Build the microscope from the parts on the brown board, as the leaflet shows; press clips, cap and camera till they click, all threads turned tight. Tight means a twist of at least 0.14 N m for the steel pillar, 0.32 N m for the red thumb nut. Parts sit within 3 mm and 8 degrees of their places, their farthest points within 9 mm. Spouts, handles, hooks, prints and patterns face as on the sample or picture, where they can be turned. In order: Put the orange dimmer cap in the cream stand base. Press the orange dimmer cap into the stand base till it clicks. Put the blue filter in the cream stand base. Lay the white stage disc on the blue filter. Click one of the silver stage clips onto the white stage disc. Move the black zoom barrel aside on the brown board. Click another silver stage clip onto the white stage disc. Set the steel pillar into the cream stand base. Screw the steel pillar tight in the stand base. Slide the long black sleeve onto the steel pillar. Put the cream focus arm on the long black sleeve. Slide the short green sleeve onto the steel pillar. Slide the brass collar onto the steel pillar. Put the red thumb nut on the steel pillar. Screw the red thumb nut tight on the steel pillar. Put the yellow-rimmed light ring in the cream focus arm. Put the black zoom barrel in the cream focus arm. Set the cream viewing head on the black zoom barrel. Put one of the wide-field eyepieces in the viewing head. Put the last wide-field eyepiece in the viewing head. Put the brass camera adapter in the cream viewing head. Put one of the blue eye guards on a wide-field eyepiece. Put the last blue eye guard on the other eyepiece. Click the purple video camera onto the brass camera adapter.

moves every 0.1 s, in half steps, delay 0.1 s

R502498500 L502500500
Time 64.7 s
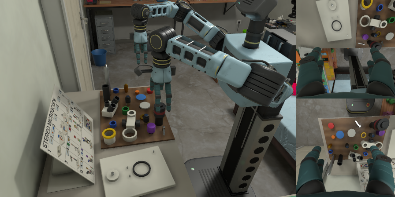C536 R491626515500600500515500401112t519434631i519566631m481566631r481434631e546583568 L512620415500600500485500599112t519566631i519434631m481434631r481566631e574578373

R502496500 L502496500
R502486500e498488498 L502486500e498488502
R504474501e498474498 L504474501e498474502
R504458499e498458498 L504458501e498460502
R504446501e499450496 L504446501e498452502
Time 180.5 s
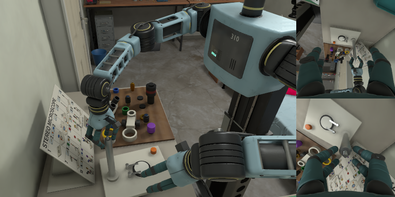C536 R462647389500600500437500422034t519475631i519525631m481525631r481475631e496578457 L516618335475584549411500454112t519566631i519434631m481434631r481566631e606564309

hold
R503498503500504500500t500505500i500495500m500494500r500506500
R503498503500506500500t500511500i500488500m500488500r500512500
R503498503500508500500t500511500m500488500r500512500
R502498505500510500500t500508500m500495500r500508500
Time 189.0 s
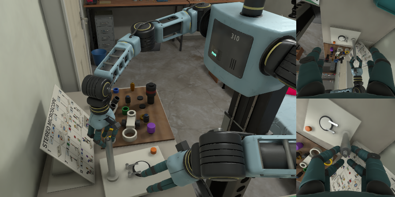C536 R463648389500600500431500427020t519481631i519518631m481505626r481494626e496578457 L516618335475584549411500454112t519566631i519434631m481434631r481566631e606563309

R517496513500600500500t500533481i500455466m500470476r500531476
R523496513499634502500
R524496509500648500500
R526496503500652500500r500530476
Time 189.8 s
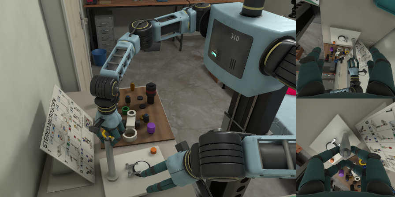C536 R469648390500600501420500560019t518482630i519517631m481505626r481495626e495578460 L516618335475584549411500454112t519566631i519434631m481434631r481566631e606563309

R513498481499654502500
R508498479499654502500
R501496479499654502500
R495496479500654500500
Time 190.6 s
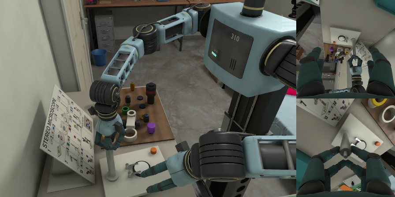C536 R469648382501600500576499565019t518482630i519517631m481505626r481495626e500579451 L516618335475584549411500454112t519566631i519434631m481434631r481566631e606563309

R477496498499654502500
R475496504499654502500
R476496508500654500500
R478496513502652501500
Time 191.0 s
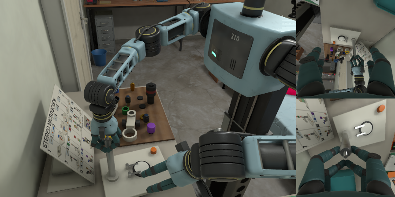C536 R465648381501600499598499482019t518482630i519517631m481505626r481495626e502580448 L516618335475584549411500454112t519566631i519434631m481434631r481566631e606563309

R482496519502652501500
R485496522502652501500
R490496526499648502500
R495496526499630502500
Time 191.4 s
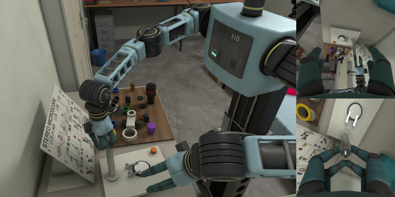C536 R462648383501600500548500412019t518482630i519517631m481505626r481495626e501579449 L516618335475584549411500454112t519566631i519434631m481434631r481566631e606563309

R499496521500604500500e488490521
R501496515500566500500
hold
hold
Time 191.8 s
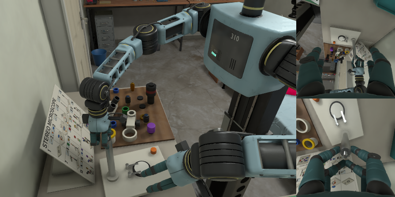C536 R461648386500600499493499400019t518482630i519517631m481505626r481495626e498578453 L516618335475584549411500454112t519566631i519434631m481434631r481566631e606563309

hold
hold
R501496503501494498500t501525488i499462476m500476483r500524483
R501496503501488498500t500509497i500485494m500491495r500509495
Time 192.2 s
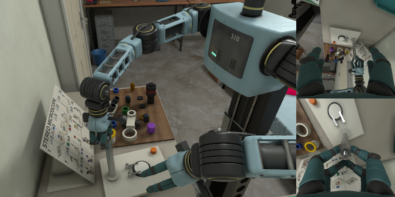C536 R461648386500600499491499400019t518482630i519517631m481505626r481495626e499578453 L516618335475584549411500454112t519566631i519434631m481434631r481566631e606563309

R502496501500476500500t500499500i500501500m500501500r500499500
R503496499500460500500t499497500i500503500m500503500r500497500
R505498493500422500500t500496500i500505500m500504500r500496500
R507498486502388501500t500494500i500506499m500512502r500488502
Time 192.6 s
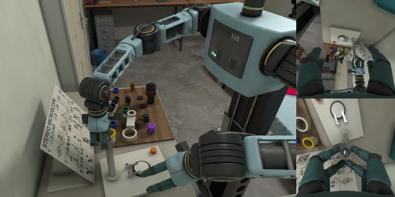C536 R461648385500600500512500401026t518479630i519521632m481508626r481492626e500578451 L516618335475584549411500454112t519566631i519434631m481434631r481566631e606563309

R513500483502364501500t500496501m500514504r500487504
R516498485502354501500t500499501i500503500m500513504r500487504
R521498489500350500500i500501500
R524498492500350500500m500505502r500495502
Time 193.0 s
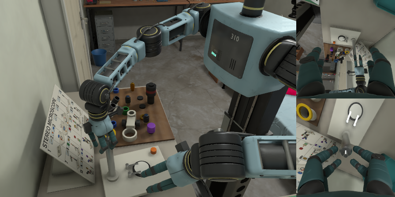C536 R463648382500600501581500441034t518475631i519525631m481521630r481479630e502579447 L516618335475584549411500454112t519566631i519434631m481434631r481566631e606564309

R525498496500350500500m500503501r500497501
R526498503500350500500
R527498508500350500500
R525498514500350500500
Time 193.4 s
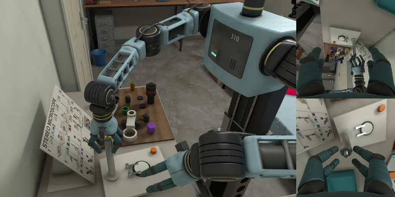C536 R467648381500600500597500524034t518476631i519525631m481524631r481476631e501578449 L516618335475584549411500454112t519566631i519434631m481434631r481566631e606563309

R522498517500352500500
R518498520500352500500
R514500525500352500500
R512500526500350500500
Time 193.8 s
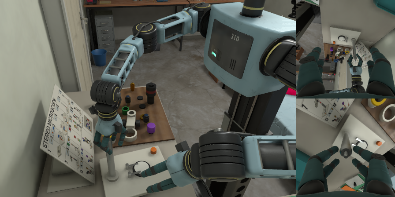C536 R470648384499600500544500590034t518476631i519525631m481524631r481476631e497578455 L516618335475584549411500454112t519566631i519434631m481434631r481566631e606563309

R507498528501350498500
R500498528501350498500
R495498526501350498500
R489498524500350500500
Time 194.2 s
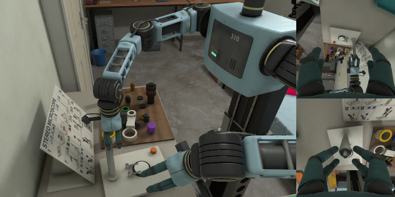C536 R470648388500600500459500591034t518476631i519525631m481524631r481476631e495577459 L516618335475584549411500454112t519566631i519434631m481434631r481566631e606563309

R486498520498350499500
R483498517498352499500
R480498514500352500500
R478500509500352500500
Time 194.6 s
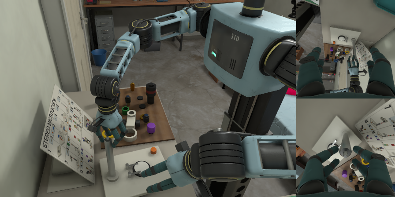C536 R467648390500600499404500528034t518476631i519525631m481524631r481476631e494577461 L516618335475584549411500454112t519566631i519434631m481434631r481566631e606564309

R478500502500350500500
R478498496500352500500
R483498494500366500500
R488498493500388500500
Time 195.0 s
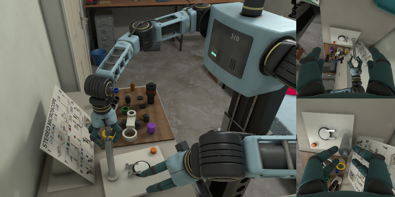C536 R463648390501600500416501446034t518476631i519525631m481524631r481476631e495578458 L516618335475584549411500454112t519566631i519434631m481434631r481566631e606564309

R495498496500428500500
R498498499500462500500
hold
hold
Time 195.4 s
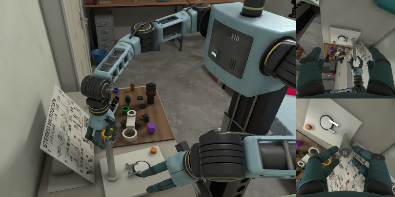C536 R462648389501600500437501422034t518476631i519525631m481524631r481476631e497578456 L516618335475584549411500454112t519566631i519434631m481434631r481566631e606564309

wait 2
R502498505499504502500t500513500i500488500m500488500r500512500
R502498505499506502500
R502498505500508500500t500512500i500488500m500488500r500512500
R503500503500510500500t500508497i500491497m500493497r500508497
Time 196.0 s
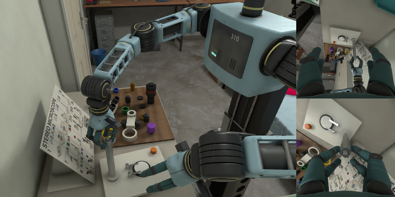C536 R462648389500600500436500423022t518482633i519520632m481515631r481485631e496578457 L516618335475584549411500454112t519566631i519434631m481434631r481566631e606563309

R503500503500510500500t500520489i500472485m500478487r500523486
R503502503500518500500t500530481i500457470m500466474r500535473
R508500507500556500500t501532479i500455467m500468474r500532473
R515498512499600502500t501535479i500455466m500468474r500531474
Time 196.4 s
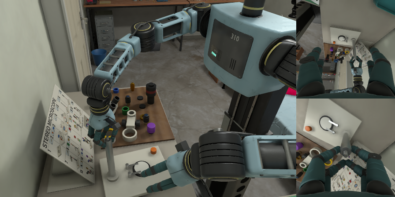C536 R463648389501600501430501429019t518483631i519518631m481505626r481496626e496578457 L516618335475584549411500454112t519566631i519434631m481434631r481566631e606563309

R521496512499634502500r500531475
R525496507499650502500t500534480
R526498503500654500500
R525498496500656500500
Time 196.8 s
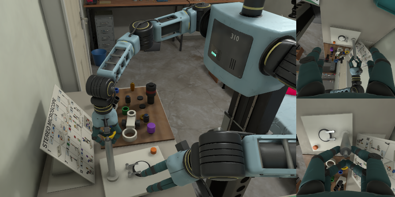C536 R466648391500600500400500495019t518483631i519518631m481505626r481496626e494578461 L516618335475584548411500454112t519566631i519434631m481434631r481566631e606564309

R522496491500654500500
R519496488500654500500
R516496485502654501500
R511498481502656501500
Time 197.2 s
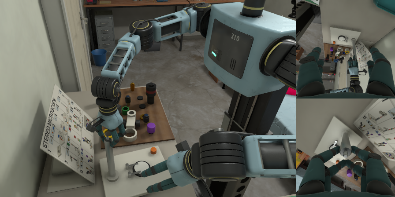C536 R470648389500600501433500574019t518483631i519518631m481505626r481496626e495578459 L516618335475584549411500454112t519566631i519434631m481434631r481566631e606563309

R506498479499656502500
R500498478499656502500
R494498481499654502500
R490498481499650502500
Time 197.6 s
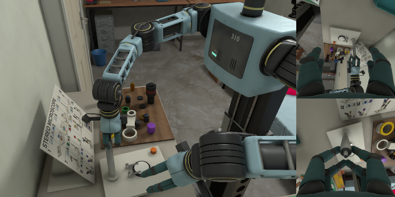C536 R471648385501600501517499599019t518483631i519518631m481505626r481496626e497579455 L516618335475584549411500454112t519566631i519434631m481434631r481566631e606563309

R488498487501628503500
R488496493499604502500
R491496497500584500500
R490496498500576500500
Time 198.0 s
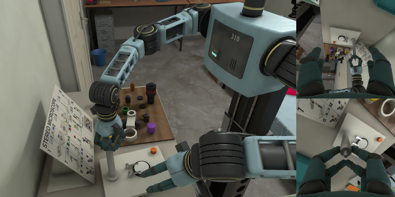C536 R469648382501600500578499563019t518483631i519518631m481505626r481496626e500579451 L516618335475584549411500454112t519566631i519434631m481434631r481566631e606563309

R489496500500572500500
R490498503499572502500
R490498503499570502500
R490498505501570503500
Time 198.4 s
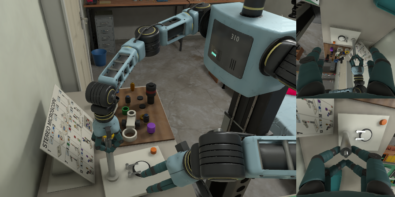C536 R467648381501600500597499525019t518483631i519518631m481505626r481496626e501579449 L516618335475584549411500454112t519566631i519434631m481434631r481566631e606563309

R490498505502570501500
R489498507500572500500
R490498509500572500500
R490498509500572500500
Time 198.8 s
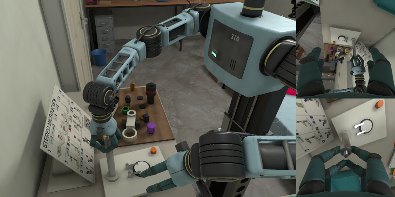C536 R465649381501600500599499483019t518483631i519518631m481505626r481496626e502580447 L516618335475584549411500454112t519566631i519434631m481434631r481566631e606563309

R492498510500570500500
R494498511500570500500t501533481i500454465
R493496512499570502500
R493496512499572502500
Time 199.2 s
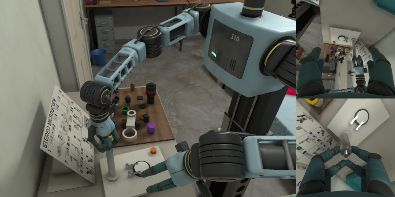C536 R463649382501600499583499445019t519483631i519518631m481505626r481496626e502580447 L516618335475584549411500454112t519566631i519434631m481434631r481566631e606563309

R495498513500572500500
R496498516500572500500
R498498516500570500500
R499498515500570500500
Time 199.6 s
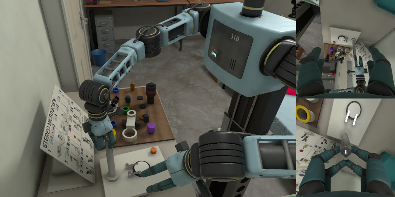C536 R462649383500600499554499416019t519483631i519518631m481505626r481496626e501579449 L516618335475584549411500454112t519566631i519434631m481434631r481566631e606564309

R501498515500570500500
R501498515500572500500
R503498516500570500500
R503498514500566500500
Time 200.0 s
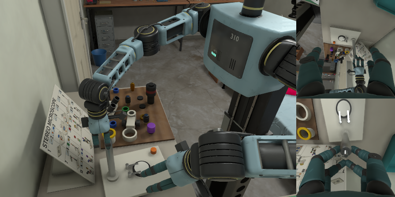C536 R461649385500600499515499401019t519483631i519518631m481505626r481496626e499579451 L516618335475584549411500454112t519566631i519434631m481434631r481566631e606564309

R504498512500546500500
Re499494502
hold
R503498503500502500500
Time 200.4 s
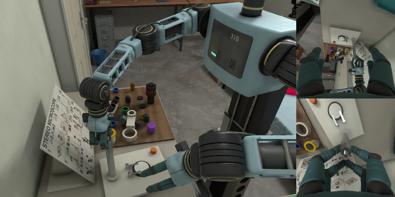C536 R461649386500600499490499401019t519483631i519518631m481505626r481496626e498578453 L516618335475584549411500454112t519566631i519434631m481434631r481566631e606563309

hold
hold
hold
R504498501500496500500t500518492i501473486m500482489r500518489
R504498501500490500500t500499500i500500501m500501500r500501500
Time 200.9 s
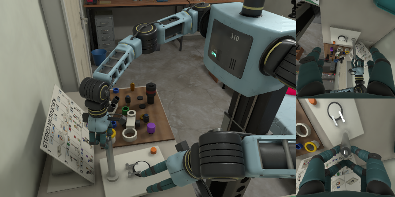C536 R461649386500600499490499401019t519483631i519518631m481505626r481496626e498578453 L516618335475584549411500454112t519566631i519434631m481434631r481566631e606563309

R504498500500478500500t500498500i500502500m500502500r500498500
R503498497500460500500t500496500i500504500m500504500r500496500
R505498491500424500500t500494500i500507500m500510502r500489502
R507498488500390500500t500493500i500507500m500513503r500486503
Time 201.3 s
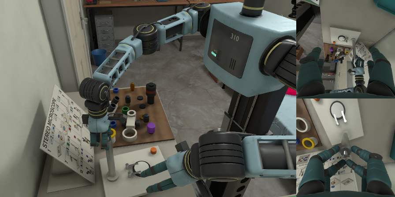C536 R461649385500600499512499401028t519478631i519522631m481510627r481491627e500579451 L516618335475584549411500454112t519566631i519434631m481434631r481566631e606563309

R510498485500364500500t500497500i500503500m500512503r500487503
R514498484500354500500m500509502r500490502
R519498488500350500500
R524498492500350500500m500504501r500496501
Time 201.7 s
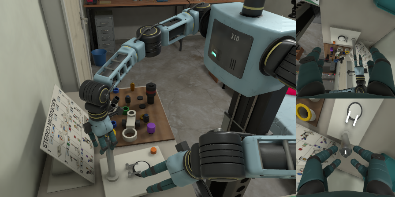C536 R463649382501600500580499440035t519475631i519526631m481522630r481478630e502579447 L516618335475584549411500454112t519566631i519434631m481434631r481566631e606563309

R527498497499350502500i500499500
R525498503499352502500
R525498507500352500500
R523498513500352500500
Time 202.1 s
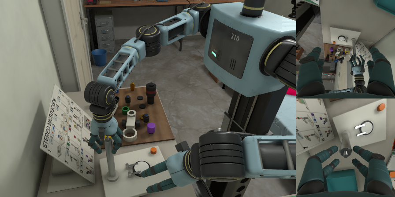C536 R467649381500600500597500523034t519475631i519525631m481524631r481476631e501579449 L516618335475584549411500454112t519566631i519434631m481434631r481566631e606563309

R524498515500350500500
R520498520500350500500
R517500523500350500500
R511500528500350500500
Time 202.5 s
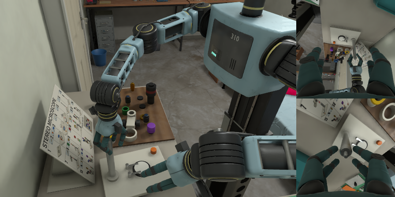C536 R470648384500600500545500589034t519475631i519525631m481524631r481476631e498578454 L516618335475584549411500454112t519566631i519434631m481434631r481566631e606563309

R505500527500350500500
R500498528500358500500
R499498519500400500500
R500498513500446500500
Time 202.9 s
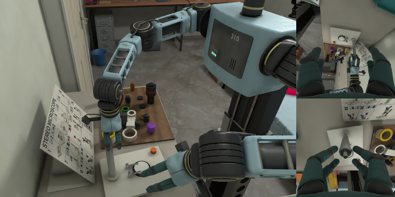C536 R470649388499600500467500594034t519475631i519525631m481524631r481476631e495577459 L516618335475584549411500454112t519566631i519434631m481434631r481566631e606563309

hold
hold
hold
hold
R501498503500504500500t499511500i500488500m500489500r500511500
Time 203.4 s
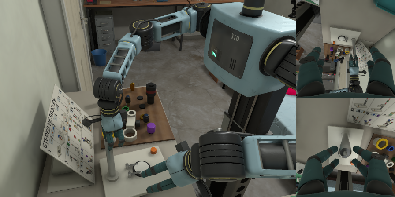C536 R470649388499600500459500591034t519475631i519525631m481524631r481476631e495577459 L516618335475584549411500454112t519566631i519434631m481434631r481566631e606563309

R502498501500506500500
R502498501500508500500t500512500i500487500m500488500r500512500
R503500503500508500500t500505497i500491496m500493497r500507497
R503500503500510500500t500517491i500471484m500477487r500522487
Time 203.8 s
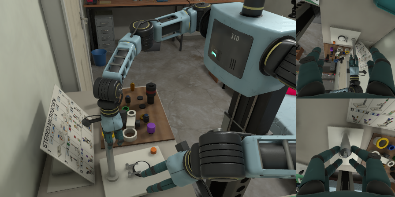C536 R470648388499600500462500593022t518481632i519519633m481514631r481487631e495577459 L516618335475584549411500454112t519566631i519434631m481434631r481566631e606563309

R501500503500514500500t500528483i500457469m500465474r500534474
R503498499498530499500t500531482i500455466m500467474r500533474
R504498495498548499500t500533482i500455466r500531476
R505498493498564499500m500470476
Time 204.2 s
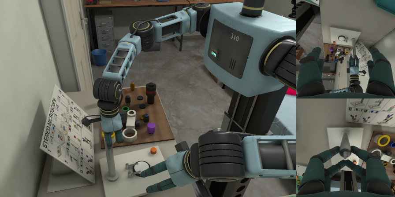C536 R471649387500600500473500596019t518482630i519517631m481505626r481495626e495578458 L516618335475584549411500454112t519566631i519434631m481434631r481566631e606563309

R503498491500570500500
R502498490500572500500
R501498492500570500500
R499498491497570501500
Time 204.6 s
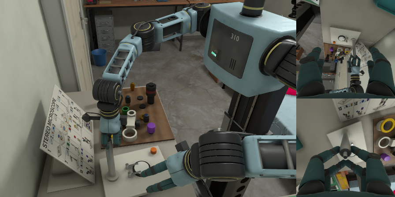C536 R471649385500600501513499599019t518482630i519517631m481505626r481495626e497578456 L516618335475584548411500454112t519566631i519434631m481434631r481566631e606563309

R498498493497570501500
R496498492499572502500
R496498492500572500500
R494498493500572500500
